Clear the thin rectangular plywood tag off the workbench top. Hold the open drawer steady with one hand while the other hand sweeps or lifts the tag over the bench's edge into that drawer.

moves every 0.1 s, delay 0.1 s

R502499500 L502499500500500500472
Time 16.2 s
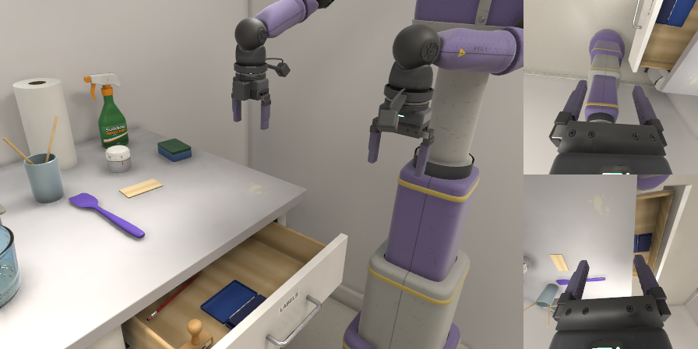C527 R494575464500600500578500437068e532507501 L555571401500600500422500563068e609521417

R501498501500502501500
R499497501499504501500 L501499500500500501500
R496494502499509502500 L499498499501500503500
R492490502498515503500 L498497498502499505500
R487487503496522504500 L496495497503499507500
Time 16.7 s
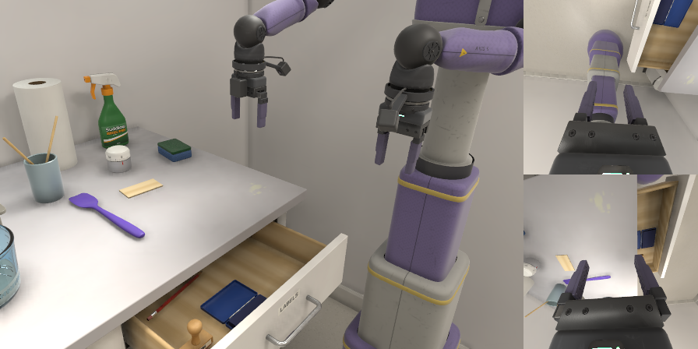C527 R492573465498600499571501429068e532507501 L554570401497600501422497563040e609521417

R483484504495529505500 L495495497503499508500
R480481505494534506500 L493494496504498510500
R476478505491539506500 L492492495505498512500
R473476506489543506500 L491492495505498512500
R473476507487544505500 L491492495505498512500
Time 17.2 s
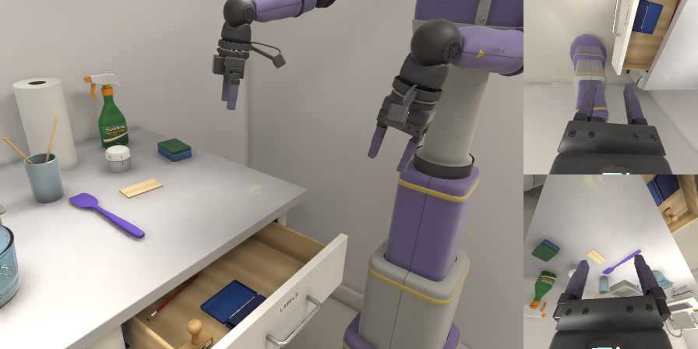C527 R480563467485598491515494401068e533507503 L549567398479597509422478559040e611521416

R473475506486543504500 L491492495505498513500
R472475506484543504500 L491492495505499513500
R473475506482543503500 L491491494506499513500
R473475506481542502500 L491491494506498513500
R473475507480541501500 L491491495506498512500
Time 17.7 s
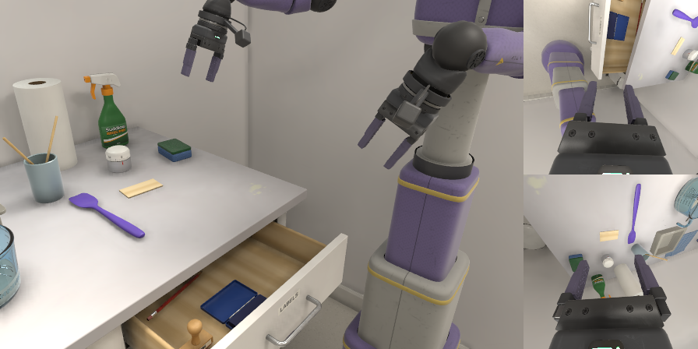C527 R464550471467593482440465429068e533509499 L543563395456588518429454553040e613522415

R473474507478541500500 L491491495506498512500
R473474506476540499500 L491490495506498513500
R473474506475539499500 L491490495506499513500
R473473506474538498500 L491491494506499512500
R473473506473536497500 L492491494506498512500
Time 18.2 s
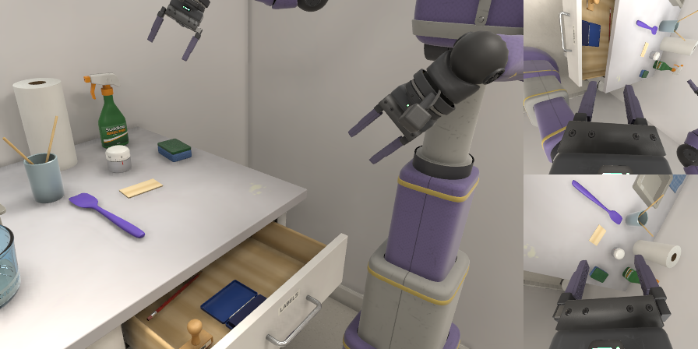C527 R447537474452583473413452510068e527508490 L537558392437573526441433545040e613521414

R474474506473534497500 L492491495506498512500
R476476506474531497500 L493491496505499511500
R480479505476527497500 L494492496504499510500
R483481505479522497500 L496493496504499508500
R487484504483518497500 L497494497504500507500
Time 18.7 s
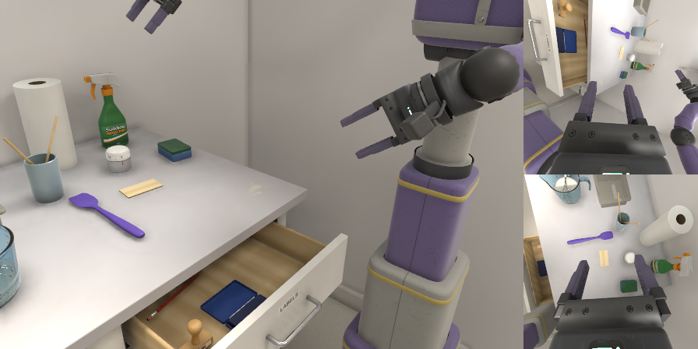C527 R433525477439572466436481574068e518500484 L532554389423556531455418535040e611520412

R490487503486514498500 L498495498503500505500
R494490502490509499500 L499496499502500504500
R498493501494506499500 L500497500
R500496501497503500500 L501498500
hold
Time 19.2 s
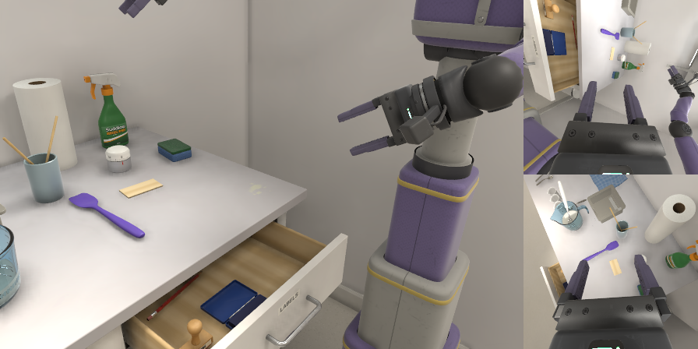C527 R428520479435567465452500588068e514494482 L530552388419549533461414532040e610520411

R503498500
hold
R504498500500500500500
hold
R503499500
L504498501
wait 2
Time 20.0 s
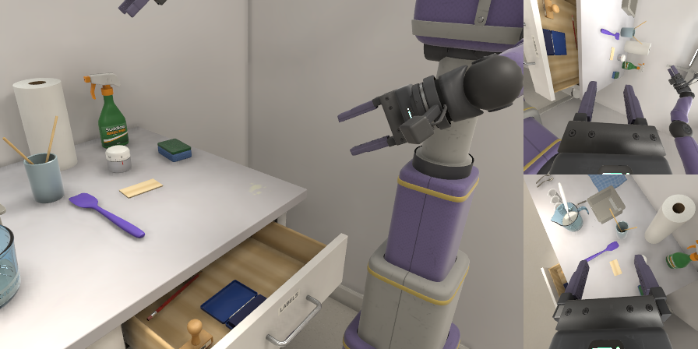C527 R428520479435567464452500588068e514494482 L531552388419549533461414532040e610520411

hold
L502500500
R503502500e499501501 L502502500e498502498
R503506500e499505500 L502506501e498506498
R504509500e498508498 L502510501e499510498
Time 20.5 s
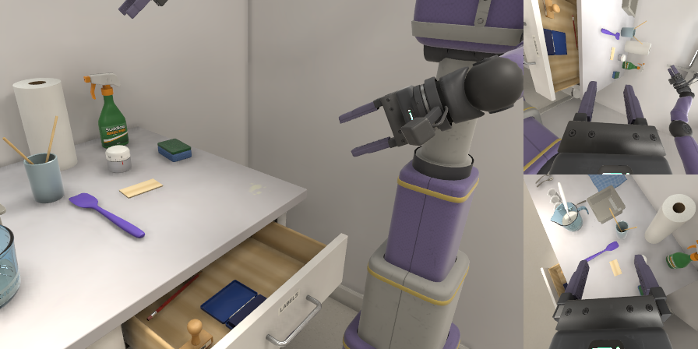C527 R428521479435567465452500588068e514495483 L531553388419549533461414532040e610520411

R504511500e498511498 L502512500e499513498
R503515500e498514499 L502515500e498516498
R503518500e498516499 L502519500500500501500e498518498
R503521500e498517498 L502522501e498519497
R503524500e498518498 L502524501e498519497
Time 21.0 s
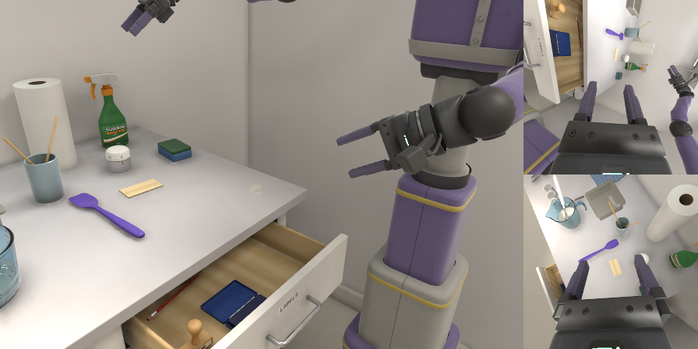C527 R428530479435567464452500588068e514503482 L531562388419548533462413532040e611529410

R503522500e498518499 L502523500e498519497
R503520500e498518499 L502521500e497519497
R503518500e498517499 L502519500e498519498
R503518500e498518499 L502518501e498519498
R503519500e498518499 L502519501e498519498
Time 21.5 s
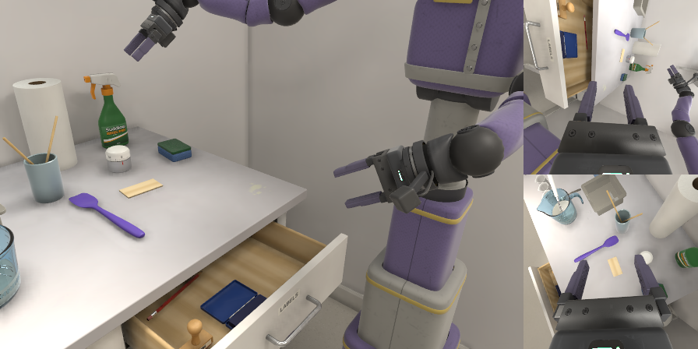C527 R428543479435567464452500588068e513514481 L531575388419548533462413532040e611540410

R503520500e498518499 L502520500e497519498
R503518500e498518499 L502519500e497519498
R503518500e498518499 L501519500e498519498
R503520500e499518499 L502520501e498519497
R503519500e499518499 L502519501e498519498
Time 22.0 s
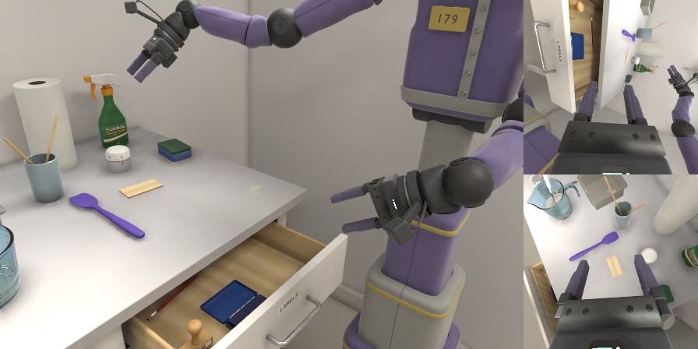C527 R428554479435567464452500588068e513526481 L531586388419548533462413532040e611552410

R503518500e498518499 L502518500e498519498
R503518500e498518499 L502518500e498520498
R503519500e498519499 L502520500e498520498
R503519500e498519499 L502520501e498520498
R503520500e498519499 L501521501e497519498
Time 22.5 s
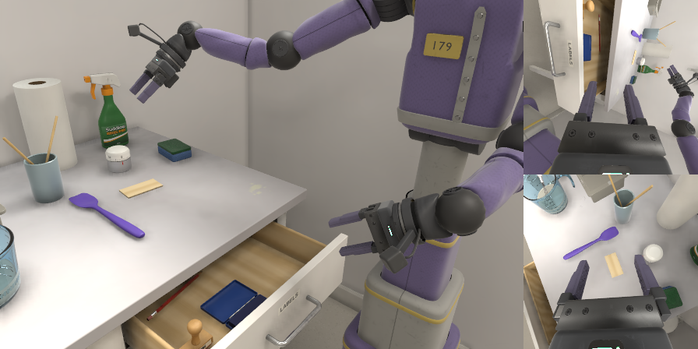C527 R428566479435567464452500588068e513537480 L531598388419548533462413532040e612563409

R503519500e498518499 L502520500e497519498
R503518500e498518500 L502518500e498519498
R503517500e498518500 L502518500e498519498
R502518500e498518499 L502519500e498519498
R502518500e498518499 L501519500e498520498
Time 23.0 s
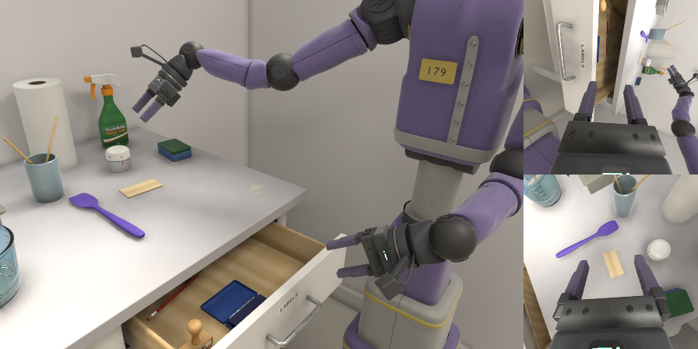C527 R428577479435567464452500588068e513549480 L531609388419548533462413532040e612575409

R503519500e498519499 L501519501e498520498
R503519500e498519499 L502519501e498520498
R503519500e498518499 L502520501501500500500e498520498
R503519500e498519499 L502520501e498520498
R502518500e498519499 L501518500500500500500e498520498
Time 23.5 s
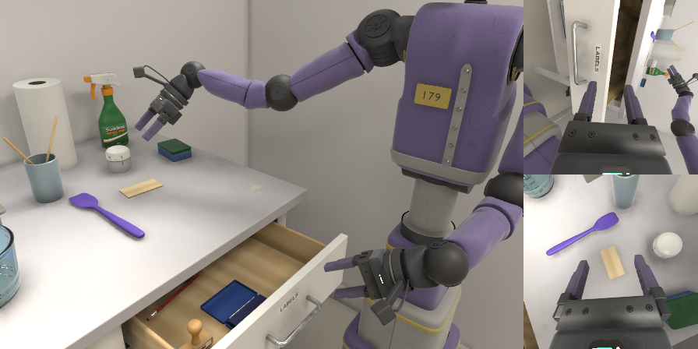C527 R428588479435567464452500588068e513560479 L531620389419548533461413531040e612586409

R502518500e498519499 L501519500e498520498
R502518500e498519498 L502519500e499520498
R503519500e498519498 L502519500e499520498
R503519500e498519498 L501519501e499520498
R502519500e498519498 L501519500e499520498
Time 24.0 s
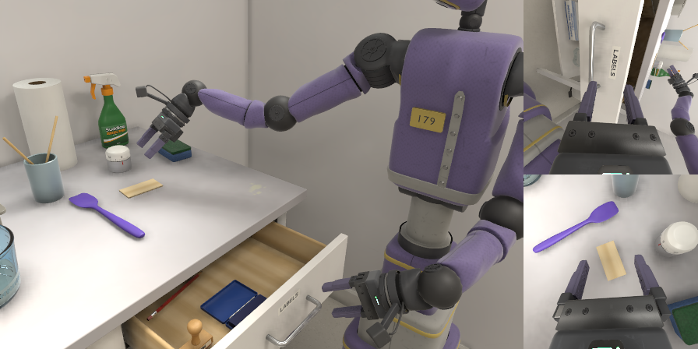C527 R428599479435567464452500588068e512572478 L531631388419548533461413531040e613598408

R502518500e498519498 L502519500e499521498
R503516500e498519498 L502517500e500521498
R503513500e497518498 L501513500e500520498
R502510500e497513498 L501510501e499515498
R502506500e498506498 L501506501e499508498
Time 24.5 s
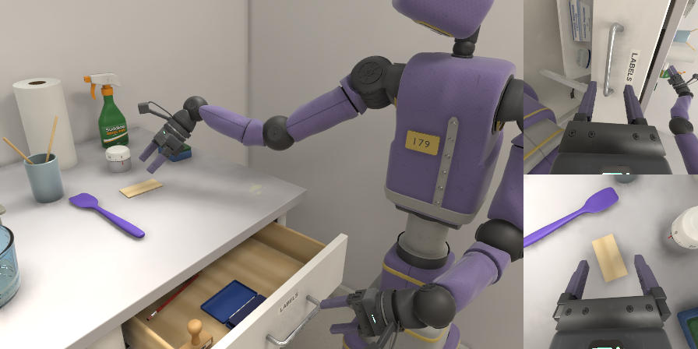C527 R428609479435567464452500588068e512584477 L531641388419548533461413531040e613610408

R502502500e499501499 L502503500e499502498
L502501500
hold
hold
R502506499500498500500 L497502502
R502512499500496500500 L492505504
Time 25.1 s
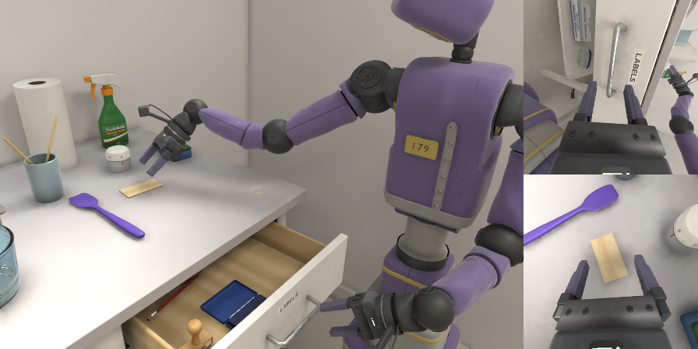C527 R428610479435567464452500588068e511586476 L531642388419548533461413531040e614612407

R503517499500494500500 L485508506
R503518499500494500500 L481511507
R502516498 L482511507
R502513499 L486509506499499500500
R503508499 L492505504
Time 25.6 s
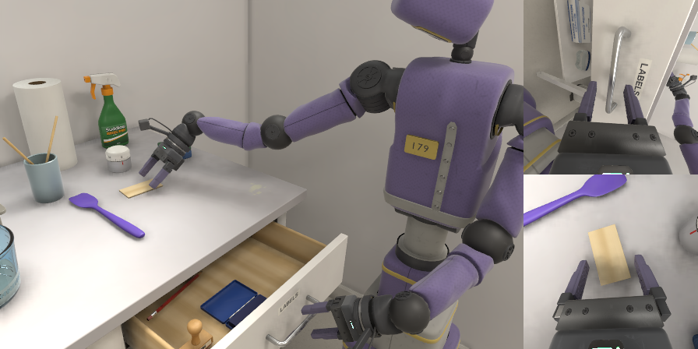C527 R428619478438567459445500583068e511584479 L522647392419548533461413531040e606610407

R503504499 L496502502
L498501501
hold
hold
hold
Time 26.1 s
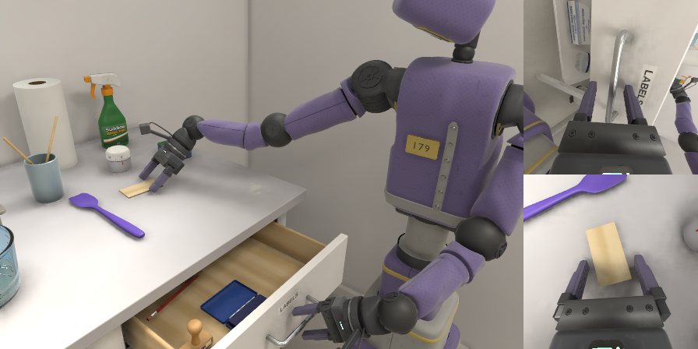C527 R428621478437566459445500584068e510583480 L519649393419548532461413532040e602608407

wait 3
L501499500
hold
hold
R503504499501499499460 L501499500500500500460
R503504499501499499460
R503504499501500499460
hold
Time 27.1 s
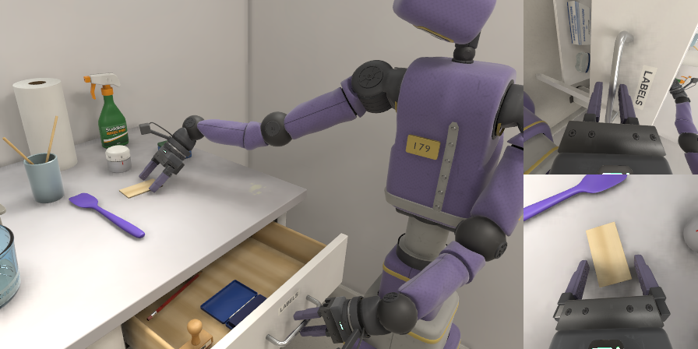C527 R428621478437566459445500583060e510583480 L519649392419548532461413532016e602608407

R502504499501500499460
R502504499501499499490
R503503499501499499490
R503499498501500499490
R505493497
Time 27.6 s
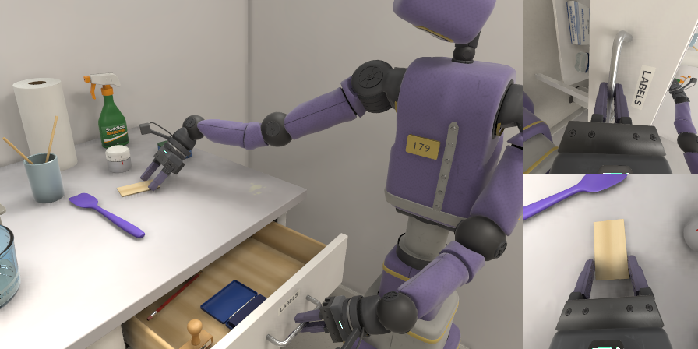C527 R428621478438567459445500583049e510583480 L519649393418548532461413531010e602608407

R507482497500500500500
R509474497
R508478497
R505486497
R503492499
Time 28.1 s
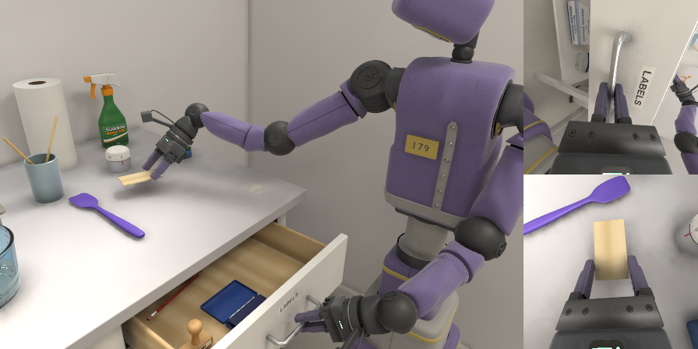C527 R430612477438567459445500583049e512587476 L519649393419548532461413531010e602608407

hold
hold
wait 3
R503498500
hold
R503498499
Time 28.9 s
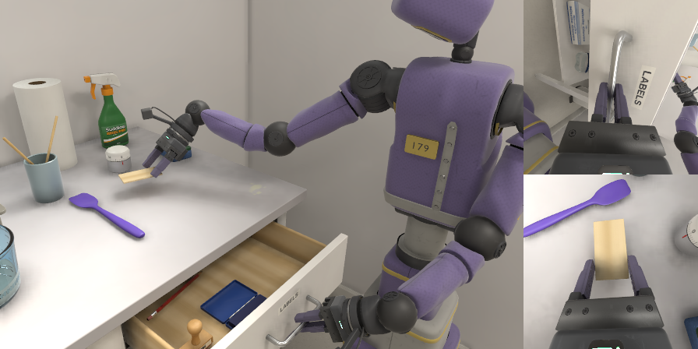C527 R431611476438567459445500583049e512587476 L519649393419548532461413531010e602608407

hold
hold
R506499498
R510499495
R517499491500499500500
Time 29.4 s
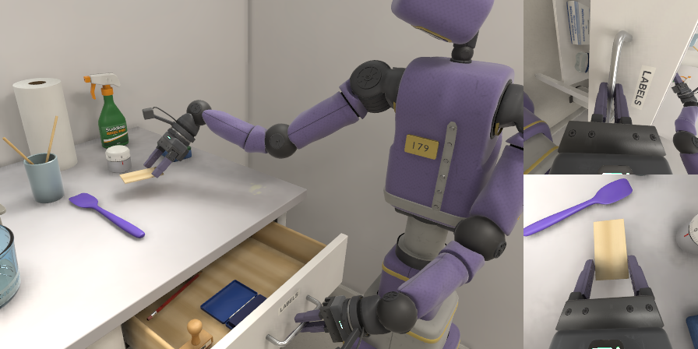C527 R432611476438567459445500583049e513588475 L519649393419548532461413531010e602608407

R525498486500498500500
R534498480500497500500
R541498475500494500500
R547498471499491500500
R551498469499490499500
